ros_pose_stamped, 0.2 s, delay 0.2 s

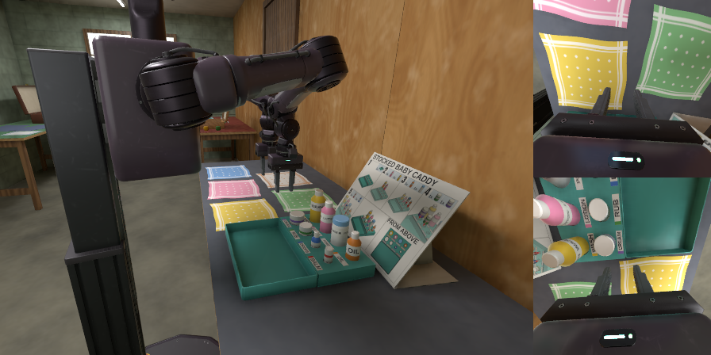R 448 57 161, -1 0 -100, -98 18 1, 39. L 484 248 161, -1 0 -100, 98 -18 -1, 41. Base. Camera 6 -702 493, 42 85 -32, 90 -44 1
right_pose: {position: {x: 0.4476, y: 0.0566, z: 0.1614}, orientation: {x: 0.640, y: -0.768, z: -0.003, w: 0.001}}
right_gripper: {position: 0.0395}
left_pose: {position: {x: 0.4845, y: 0.2485, z: 0.1609}, orientation: {x: -0.768, y: -0.640, z: 0.001, w: 0.003}}
left_gripper: {position: 0.0409}
base: {forward: 0.0000, left: 0.0000, turn_left: 0.000}

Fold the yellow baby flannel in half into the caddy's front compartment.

right_pose: {position: {x: 0.4433, y: 0.0588, z: 0.1634}, orientation: {x: 0.640, y: -0.768, z: 0.003, w: 0.000}}
left_pose: {position: {x: 0.4804, y: 0.2506, z: 0.1626}, orientation: {x: -0.768, y: -0.640, z: 0.000, w: 0.001}}
base: {forward: -0.0618, left: 0.0494, turn_left: 0.001}
